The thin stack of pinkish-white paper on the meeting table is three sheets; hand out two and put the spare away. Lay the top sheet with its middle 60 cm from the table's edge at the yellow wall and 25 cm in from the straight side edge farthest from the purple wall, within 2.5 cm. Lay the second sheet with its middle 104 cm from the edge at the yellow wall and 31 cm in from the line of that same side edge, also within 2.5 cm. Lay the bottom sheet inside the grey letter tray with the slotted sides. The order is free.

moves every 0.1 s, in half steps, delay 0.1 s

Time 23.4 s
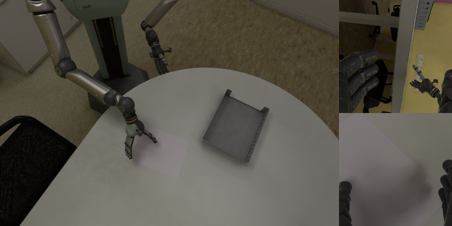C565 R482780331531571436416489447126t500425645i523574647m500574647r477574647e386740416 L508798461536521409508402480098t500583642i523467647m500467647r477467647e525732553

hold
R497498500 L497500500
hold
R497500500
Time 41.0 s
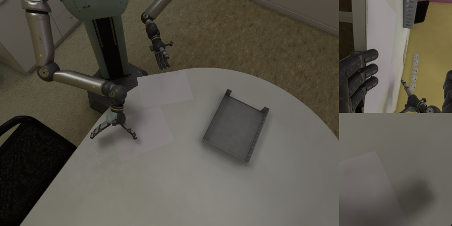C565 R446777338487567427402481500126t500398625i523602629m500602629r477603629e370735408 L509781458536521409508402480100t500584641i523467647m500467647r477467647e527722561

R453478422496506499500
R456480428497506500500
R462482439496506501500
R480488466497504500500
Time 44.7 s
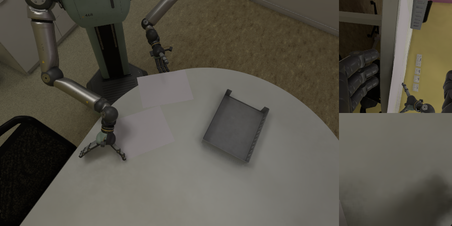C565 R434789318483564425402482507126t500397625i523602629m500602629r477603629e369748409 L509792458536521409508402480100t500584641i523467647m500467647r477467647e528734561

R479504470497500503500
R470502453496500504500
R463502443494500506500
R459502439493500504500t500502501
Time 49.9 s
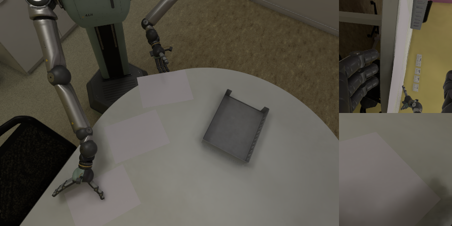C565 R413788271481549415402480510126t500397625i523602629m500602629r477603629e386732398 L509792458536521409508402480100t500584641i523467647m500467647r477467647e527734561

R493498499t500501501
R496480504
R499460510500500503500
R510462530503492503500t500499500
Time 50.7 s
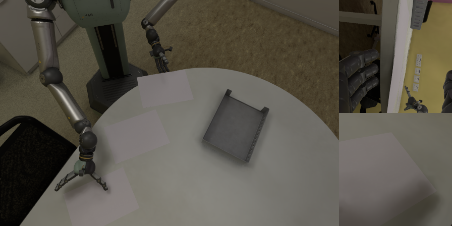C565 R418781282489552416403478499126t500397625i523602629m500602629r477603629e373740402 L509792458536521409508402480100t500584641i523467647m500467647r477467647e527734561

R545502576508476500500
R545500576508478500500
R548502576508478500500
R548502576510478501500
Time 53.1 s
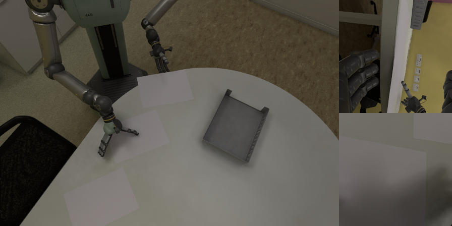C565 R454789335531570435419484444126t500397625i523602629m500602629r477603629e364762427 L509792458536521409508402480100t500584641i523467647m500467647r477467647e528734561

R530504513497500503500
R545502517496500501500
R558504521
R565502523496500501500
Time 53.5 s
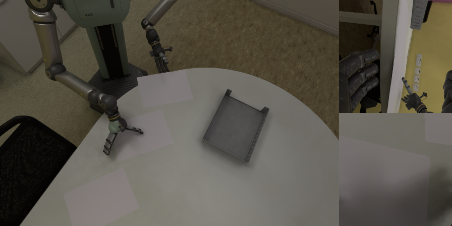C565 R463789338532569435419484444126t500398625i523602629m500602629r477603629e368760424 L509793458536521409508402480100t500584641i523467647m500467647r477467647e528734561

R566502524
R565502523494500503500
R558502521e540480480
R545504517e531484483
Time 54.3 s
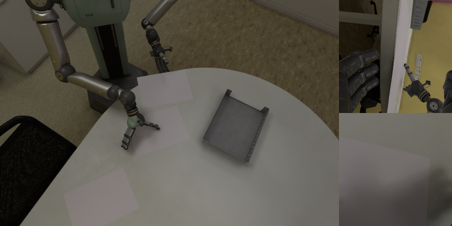C565 R482789344532567433418484445126t500398625i523602629m500602629r477603629e380756420 L509793458536521409508402480100t500584641i523467647m500467647r477467647e528734561

R501460507497498503500
R514462531499486501500
R528480557500474503500
R538492575500466503500
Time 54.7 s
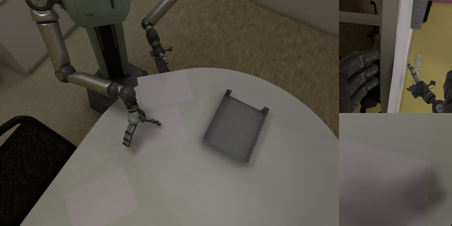C565 R484783349536567435423482439126t500397624i523602629m500602629r477603629e380756420 L509793458536521409508402480100t500584641i523467647m500467647r477467647e528734561

R544498581501464501500t500501500e504520533 L499500501
R547502583503462500500e510518535 L497508506
R547502586501462501500 L494518508
R547502589501462501500 L493522510
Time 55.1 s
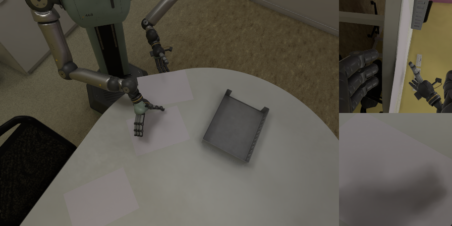C565 R495783367551568448443482420126t500398625i523602629m500602629r477603629e381761427 L509794459536521409508402480100t500584641i523467647m500467647r477467647e527734561

R550502589503464503500 L494520508
R551502590504464501500 L494518508
R548502590503464500500e531508531 L496514507
R544502586501466501500
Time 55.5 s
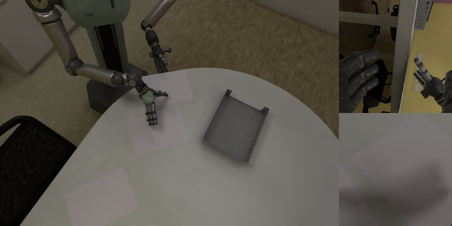C565 R508784389563570467471482406126t500398625i523602629m500602629r477603629e388764437 L508799461536521409508402480100t500584641i523467647m500467647r477467647e524736561

R540502576501470501500 L499500501
R523500545503482500500 L499500501
R507500516
R499498501
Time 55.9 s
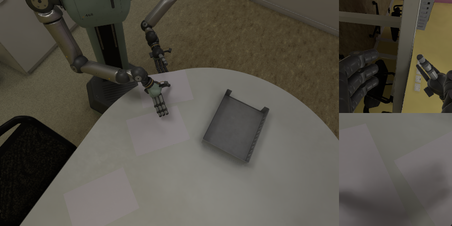C565 R514785400567571477485483403126t500398625i523602629m500602629r477603629e392764440 L508799461536521409508402480100t500584641i523467647m500467647r477467647e524736561

hold
hold
hold
R497508500
R497518500
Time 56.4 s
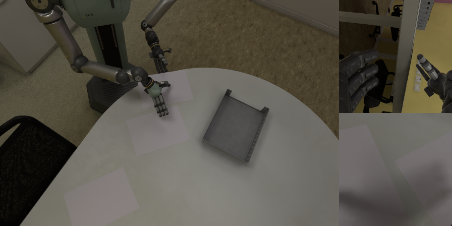C565 R514784400567571477485483403126t500398625i523602629m500602629r477603629e393764440 L508799461536521409508402480100t500584641i523467647m500467647r477467647e524736561

R497518500
R499512501
R497512503
R497512503
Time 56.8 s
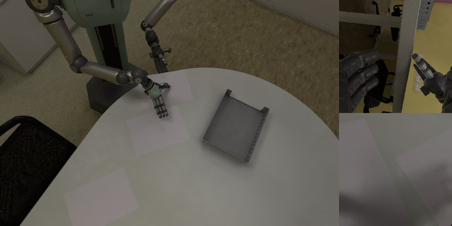C565 R514789400567571477485483403126t500398625i523602629m500602629r477603629e391765440 L508799461536521409508402480100t500584641i523467647m500467647r477467647e524736561

hold
R500506503
R506504517497496500500
R514504534496492501500
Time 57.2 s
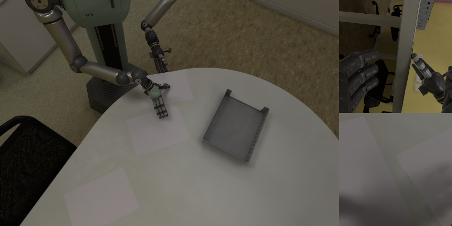C565 R514789400567571478485485402126t500398625i523602629m500602629r477603629e392765441 L508799461536521409508402480100t500584641i523467647m500467647r477467647e524736561

R521502544496490501500
R523502548496488501500e507494496
R524502549497488500500t500499500e506492486
R523504548497488500500e506490480 L497498500
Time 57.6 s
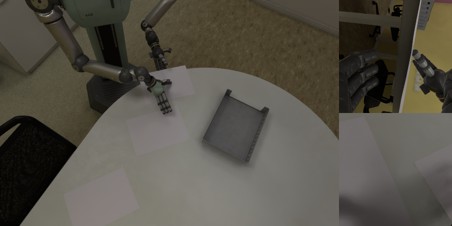C565 R518789408568571483491484402126t500398625i523602629m500602629r477603629e394764442 L508799461536521409508402480100t500584641i523467647m500467647r477467647e524736561

R518502544496488501500e507492484
R514502534494490500500e504492484
R507502521t500501501e501494487
R500500508497498500500e499496490
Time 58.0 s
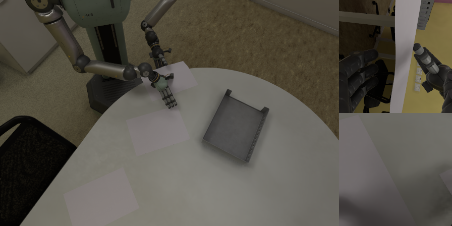C565 R523789417570571488499484401126t500396624i523602629m500602629r477603629e396762439 L508799461536521409508402480100t500584641i523467647m500467647r477467647e524737561

R497482503t500502502e503494486
R494462497497502500500e504494487
R477452483499506499500t500501501e493500496
R455454466500512497500e476510507 L499494501
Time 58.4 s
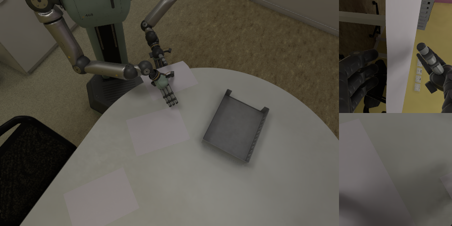C565 R523786418570571488499483401126t500397625i523602629m500602629r477603629e397762437 L508799461536521409508402480100t500584641i523467647m500467647r477467647e524737561

R436464453499518496500t500500499e460520514 L499476496
R426472446499522496500e451520513 L501458490
R422478442500524494500e445516507 L504452490
R424478444500524494500e446514503 L503454494
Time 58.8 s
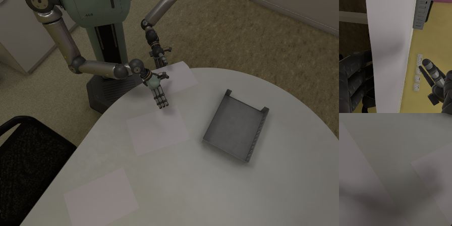C565 R510778408569569478486483402126t500398625i523602629m500602629r477603629e389765439 L508795460536521409508402480100t500584641i523467647m500467647r477467647e526735561

R422478445500524494500e451512504 L500456497
R421478444500524494500e453510507 L500458500
R421478444500524494500e455506509 L500464500
R422478445499524496500e456504507 L499468499
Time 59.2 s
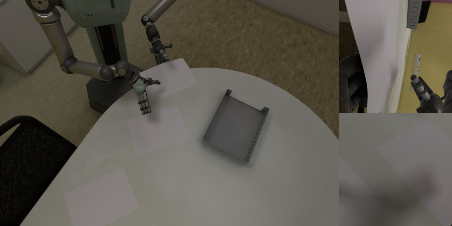C565 R491773393567566465466485407126t500398625i523602629m500602629r477603629e374768442 L509784459536522409508402480100t500584641i523467647m500467647r477467647e531729561

R422478448500524494500e460504509 L499480499
R421478446500524494500e463504509 L499494501
R418480446501524496500e466504509
R422478448500524494500e470502510
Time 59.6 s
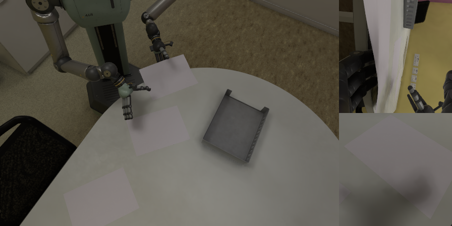C565 R476769382562564455451487414126t500398625i523602629m500602629r477603629e368769444 L509781458536521409508402480100t500584641i523467647m500467647r477467647e532728561

R428480453499522496500e473502510
R441482463500518497500e482500507
R465490479500512497500e489500503
Re494500500
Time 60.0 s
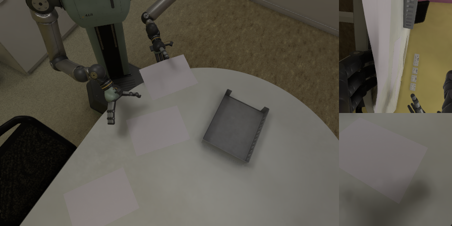C565 R460765372556562445437489423126t500398625i523602629m500602629r477603629e363770446 L509781458536521409508402480100t500584641i523467647m500467647r477467647e532728561

hold
hold
hold
Lt500494502i500508500m500509500r500509500
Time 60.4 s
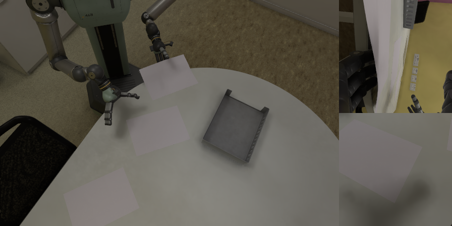C565 R459765371556561444436489424126t500398625i523602629m500602629r477603629e362770447 L509781458536521409508402480100t500584641i523467647m500467647r477467647e532728561

Lt500494503i500506502m500506502r500506502
Lt500476510i500506502m500506502r500506502
Lt500475509i500507501m500506502r500507501
Lt500473508i500509500m500507501r500509500
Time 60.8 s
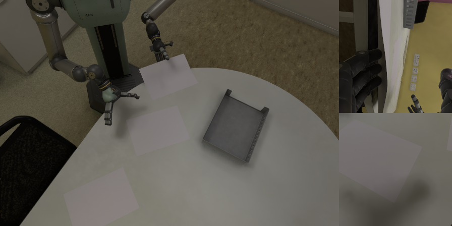C565 R459765371556561444436489424126t500398625i523602629m500602629r477603629e362770446 L509781458536521409508402480082t500573646i523473648m500473648r477473648e532728561

Lt500473505i500510499m500509500r500510499
Lt500472503i500510499m500510499r500510499
Lt500472500i500509498m500510498r500509498
Lt500472498i500506499m500510498r500506499
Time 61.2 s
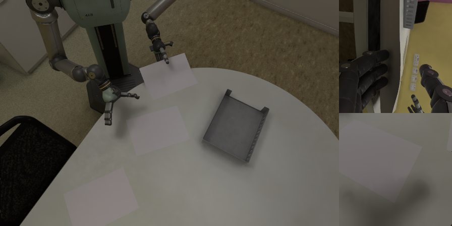C565 R459765371556561444436489424126t500398625i523602629m500602629r477603629e362770446 L509781458536521409508402480036t500538653i523485647m500484648r477485647e532728561

Lt500473495
Lt500478494m500505499
Lt500482494
Lt500486493
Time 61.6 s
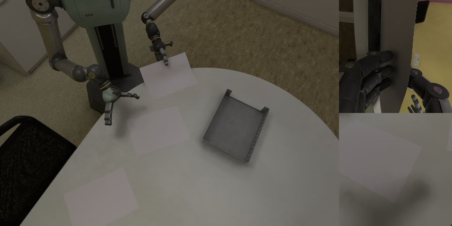C565 R459765371556561444436489424126t500398625i523602629m500602629r477603629e362770446 L509781458536521409508402480002t500512648i523488647m500491647r477488647e532728561

Lt500489493
Lt500491493
L504490499497500497500
L523468489492500492500
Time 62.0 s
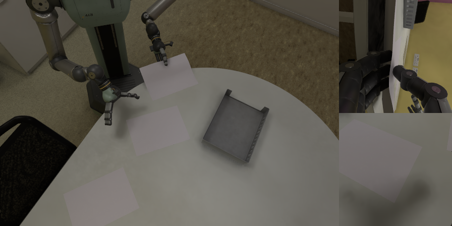C565 R459765371556561444436489424126t500398625i523602629m500602629r477603629e362770446 L509781458536521409508402481000t500504643i523488647m500489647r477489647e532728561

L541446476484500487500
L552434467480500486500e518480493
L558428462479498484500e518482493
L558428459477496486500
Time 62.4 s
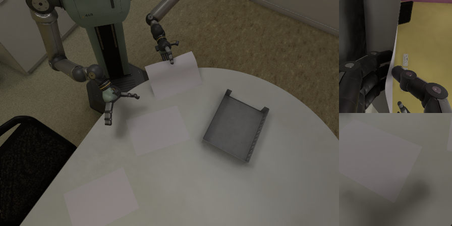C565 R459765371556561444436489424126t500398625i523602629m500602629r477603629e362770446 L519769452538507408499400492000t500504642i523488647m500488648r477489647e536725559

L557430455477496489500e516498484
L558432450480494492500e508502489
L558436448482492493500
L558438445483490497500e499522484
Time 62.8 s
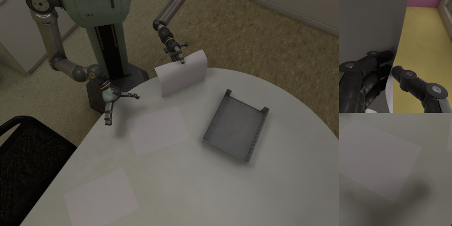C565 R459765371556561444436489424126t500398625i523602629m500602629r477603629e362770446 L533754441541489410491401508000t500504642i523488647m500488648r477489647e540724556

L558440442484488501500e491530486
L558442439486486503500e496538473
L555448436490486504500e500542460
L556450432493486507500
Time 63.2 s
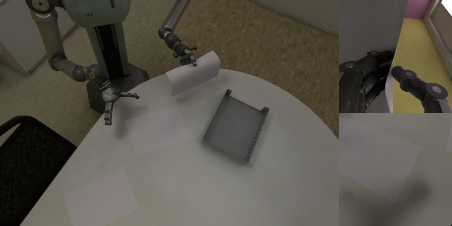C565 R459765371556561444436489424126t500398625i523602629m500602629r477603629e361770446 L548740426551479416490402519000t500503642i523488647m500488648r477489647e540732549

L558452431493484510500e504548436
L559456429494482511500e506548424
L558462428499482513500
L559466426500482514500
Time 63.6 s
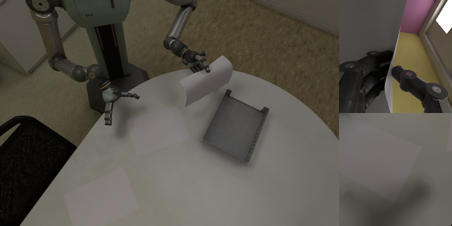C565 R459765371556561444436489424126t500398625i523602629m500602629r477603629e361770446 L562730410563480425496403522000t500503642i523488647m500488648r477489647e540743533

L559472426503482514500
L561478425507484516500
L565482426509484514500
L568490426513484513500
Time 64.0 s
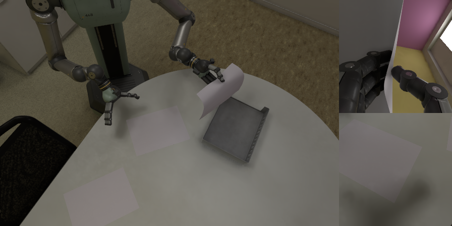C565 R459765371556561444436489424126t500398625i523602629m500602629r477603629e361770446 L574726395573489433503402519000t500503642i523488647m500488648r477489647e538750517

L569498428516484513500
L571504432517486511500
L572512433520488508500e510480417
L571520438523490506500e530458431
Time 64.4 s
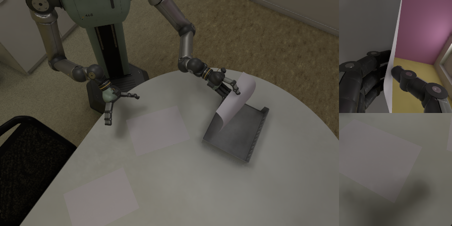C565 R459765371556561444436489424126t500398625i523602629m500602629r477603629e361770446 L591726379581502441509401509000t500503642i523488647m500488648r477489647e538751496

L568522443523492503500e535448442
L558522456520494503500e518464453
L542520469514496503500
L517512486508498500500
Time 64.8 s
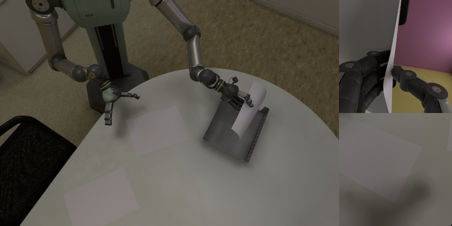C565 R459765371556561444436489424126t500398625i523602629m500602629r477603629e361770446 L605731368584513448512401495000t500503642i523488647m500488648r477489647e543742482

L501502499503500500500
hold
hold
hold
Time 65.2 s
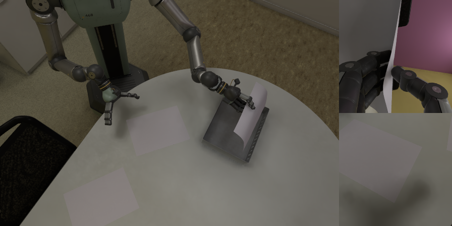C565 R459764371556561444436489424126t500398625i523602629m500602629r477603629e361770446 L607732367585514448512401493000t500503642i523488647m500488648r477489647e543742480

L497498500
hold
hold
hold
